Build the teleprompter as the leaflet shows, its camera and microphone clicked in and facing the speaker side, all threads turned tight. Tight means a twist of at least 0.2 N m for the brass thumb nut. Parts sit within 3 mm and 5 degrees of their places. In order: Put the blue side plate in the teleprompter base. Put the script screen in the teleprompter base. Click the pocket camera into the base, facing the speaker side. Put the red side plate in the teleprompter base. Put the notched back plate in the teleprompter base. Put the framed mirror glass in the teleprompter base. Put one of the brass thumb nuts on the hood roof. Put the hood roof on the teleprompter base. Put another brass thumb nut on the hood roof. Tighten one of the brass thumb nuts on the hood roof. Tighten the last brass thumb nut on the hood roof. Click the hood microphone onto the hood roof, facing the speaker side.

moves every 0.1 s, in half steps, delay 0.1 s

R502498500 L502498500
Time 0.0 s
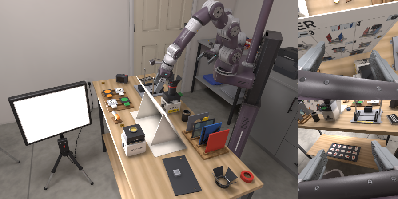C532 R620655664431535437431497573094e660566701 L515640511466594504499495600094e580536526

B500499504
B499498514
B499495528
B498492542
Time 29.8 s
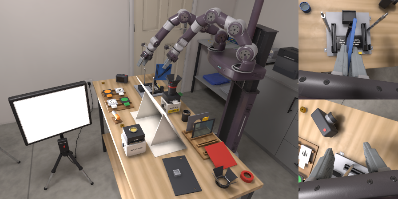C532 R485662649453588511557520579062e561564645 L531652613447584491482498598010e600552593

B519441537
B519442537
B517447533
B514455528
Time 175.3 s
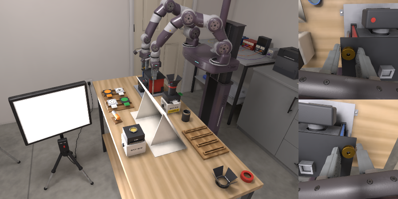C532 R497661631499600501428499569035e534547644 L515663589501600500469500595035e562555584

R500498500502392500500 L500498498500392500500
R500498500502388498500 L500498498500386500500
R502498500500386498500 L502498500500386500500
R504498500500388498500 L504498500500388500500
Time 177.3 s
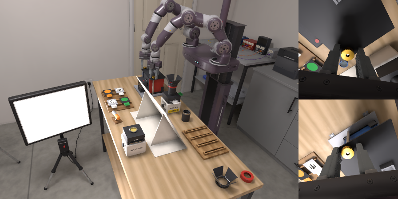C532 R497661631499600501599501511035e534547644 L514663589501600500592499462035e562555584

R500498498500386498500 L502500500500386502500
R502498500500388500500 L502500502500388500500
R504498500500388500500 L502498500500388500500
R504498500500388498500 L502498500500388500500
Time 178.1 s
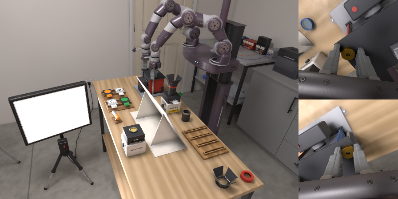C532 R496661631499600501487499599025e534547644 L514663588501600500536500593025e562555584

R502498500500550500500 L504498500500550500500
R502498500500592502500 L504498500500592500500
R502498500500610502500 L504498500500610500500
R502498500500612502500 L504498500500612500500
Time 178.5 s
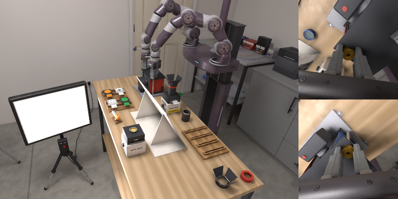C532 R496661631499600501539499592024e534547644 L514663588501600500578500563024e561554584

R502498500500612502500 L504498500500614500500
R502498502500612502500 L504498500500612500500
R504498502500614502500 L504498500500614500500
R504498500500612502500 L504498500500612500500
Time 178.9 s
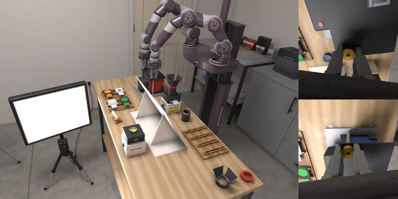C532 R496661631499600501590501543024e534547644 L514663588500600500600500495024e561554584

R504498500500612502500 L504498500500612500500e502506500
R504498500500614502500e496500496 L504498500500614500500e504506500
R504498500500614504500 L504498500500614500500
R504498500500612504500 L504498500500614500500
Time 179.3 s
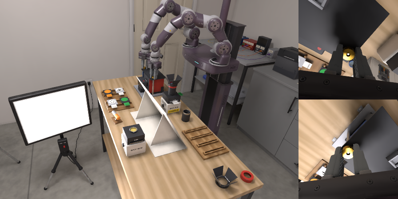C532 R496661631499600501593501463023e535547644 L514663588501600500564500423024e562555584

R504498500500612504500 L504498500500614500500
R504498500500612502500 L504498500500610500500
R504498500500614502500 L504498500500612500500
R504498500500614502500 L504498500500614500500
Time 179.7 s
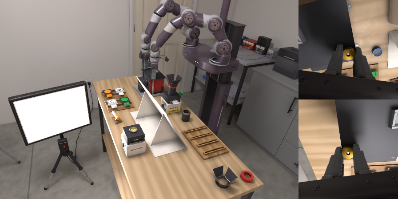C532 R496661631499600501536502407023e534547644 L514663589501600500487501401024e562555584

R504498500500614504500 L504498500500614500500
R504498500500612504500 L504498500500612500500
R504498500500612502500 L504498500500614500500
R504498500500612502500 L504498498500612500500
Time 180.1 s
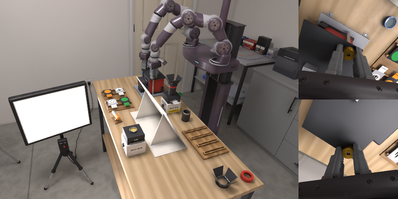C532 R496661631499600502455501411023e534547644 L514663589501600500418501443024e562555584

R504498500500614502500 L504498498500612500500
R504498500500612502500 L504498498500612500500
R504498502500612502500 L504498498500612500500
R504498502500612504500 L504498498500612500500
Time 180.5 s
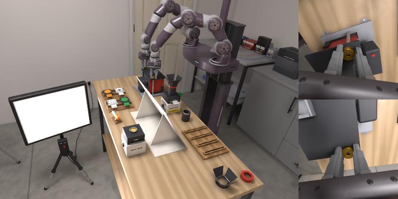C532 R496661631500600502404500473023e534547644 L514663589501600500402501522024e562555584

R504498502500612504500 L504498498500612500500
R504498502500612502500 L504498498500612500500
R504496502500614502500 L504498498500612500500
R504496502500606504500 L504498498500606500500
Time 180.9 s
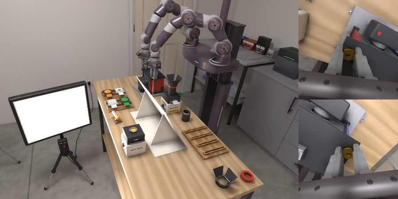C532 R496661631500600501415499553023e534547644 L514663589501600500450501587024e562555584

R504496500500566502500 L504498498500566500500
L504498500500526500500
hold
hold
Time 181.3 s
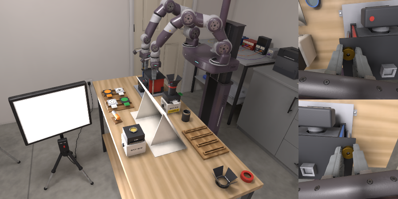C532 R496661631499600501442499581023e535547644 L514663589501600500488500599024e562555584

R504496500502494500512 L504498500500494500510
R504496500502482500500 L504498500500482500500
R504498500500446500500 L502498500500446500500
R502498500500412500500 L500498498500410500500
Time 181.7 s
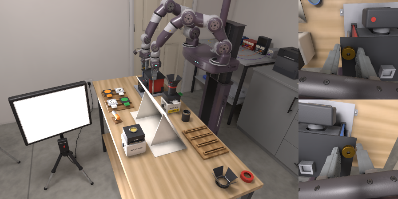C532 R497661631499600502434498575035e535547644 L515663589501600500478500598034e562555584

R500498500500394498500 L500498498500394500500
R502498500500390498500 L502498500500392500500
R502500500500390498500 L502498500500390500500
R502498500500390500500 L502498500500388500500
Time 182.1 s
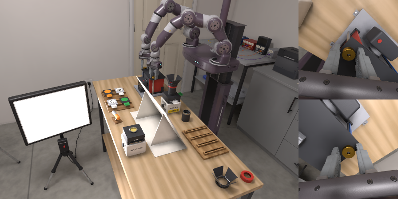C532 R496661631499600501400499508035e535547644 L514663588501600500417501555034e561555584

R502498500500392500500 L502498500498390500500
R504498500502392498500 L502498500498392500500
R502498500502390498500 L502498500500390500500
R502498500500390498500 L502498500500390502500
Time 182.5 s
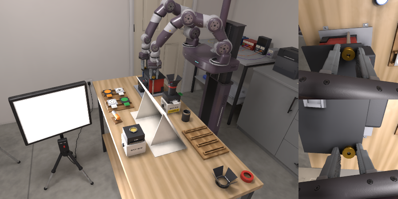C532 R497661631499600502425501434035e535547644 L514663588501600500402501478034e561555584

R502498500500390498500 L504498500500390502500
R502498500500392498500 L504498500500392500500
R502498500500392498500 L502498500500392500500
R502498500502392500500 L502498500500390500500
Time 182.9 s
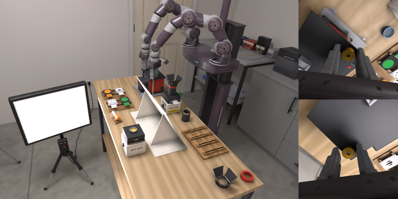C532 R496661631499600501505501400035e534547644 L514663588501600500457500410034e562555584

R502498500502390500500 L502498500500390500500
R502498500500390498500 L502498500502390500500
R502498500500390498500 L502498500500390502500
R502498500500390498500 L502500500500392500500
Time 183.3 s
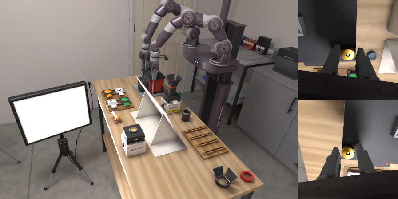C532 R496661631499600501569502427035e535547644 L514663588501600500526500404034e562555584

R504498500502390500500 L504500500500392500500
R502498500502392500500 L504498500500390500500
R502498500500390498500 L502498500500390502500
R502498500500392498500 L502498500500392502500
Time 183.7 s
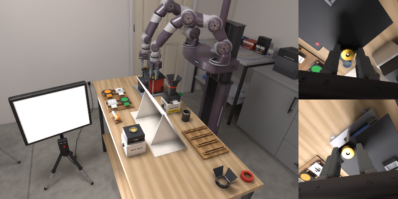C532 R496661631499600501600501509035e535547644 L514663588501600500592499460034e562555584

R502498500500390498500 L502498500500390500500
R502498500500390500500 L502498500500388500500
R502498500500390500500 L502498500500390500500
R504498500502392500500 L504498500500392502500
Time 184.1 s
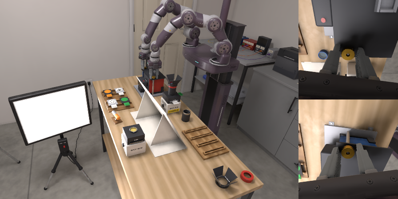C532 R496661631499600501570500571035e534547644 L514663588501600500595499530034e561555584

R504498500502390498500 L502498500500390502500
R502498500500398498465 L502498500500398500466
R502498500500442500500 L502500498500442500500
R502498500500494500500 L502500500500494500500
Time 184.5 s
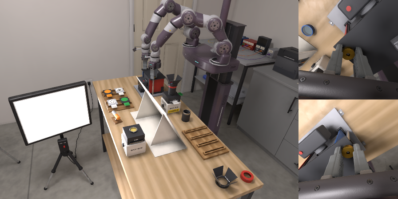C532 R497661631499600501503499600024e534547644 L514663588501600500550500586025e561555584

R502498500500550500500 L504500500500550500500
R502498500500590502500 L504500500500590500500
R502498500500606502500 L504500500500608500500
R502498500500610502500 L504500500500610500500
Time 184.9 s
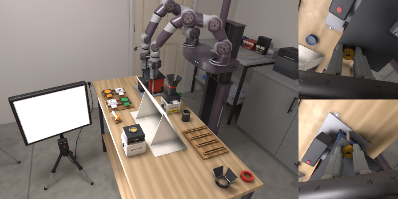C532 R496661631499600501544499590023e534547644 L514663588501600500581500559025e561555584

R502498502500610502500 L504500500500608500500
R502498502500610504500 L504500500500610500500
R502498502500610504500 L504500500500610500500
R502498502500610502500 L504500500500610500500
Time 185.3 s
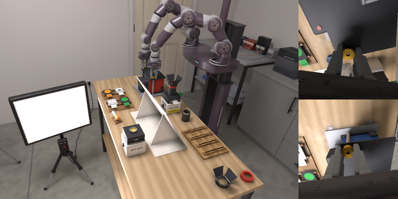C532 R496661631499600501595501531023e535547644 L514663588501600500599499483025e561555584

R504498502500610502500 L504500500500612500500
R504498502500610502500 L504500500500610500500
R504498502500610504500 L504500500500608500500
R504498502500610504500 L504500500500610500500
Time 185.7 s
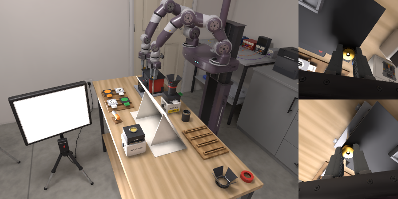C532 R496661631499600501583502444023e535547644 L514663588500600500547500412025e561554584

R504498502500610502500 L504498500500610500500
R506498502500610502500 L504498500500608500500e504508500
R506498502500608502500 L504498500500608500500
R506498502500610502500 L504498500500610500500
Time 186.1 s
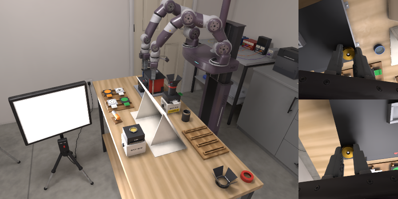C532 R496661631499600501517502401023e536548644 L514663589501600500469501405025e562555584

R506498502500610502500 L504498500500610500500
R506498500500610502500 L502498500500610500500
R506498500500614502500 L502498500500612500500
R504498500500614502500 L502498500500612500500
